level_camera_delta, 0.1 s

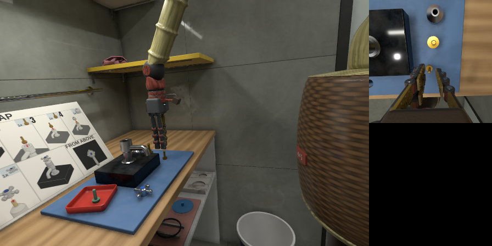R -109 230 719, -1 100 0, 32 0 95, 25. Base. Camera 1131, -2 21 98, 100 9 0

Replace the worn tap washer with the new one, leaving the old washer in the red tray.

R499500498500500500500 B500500500
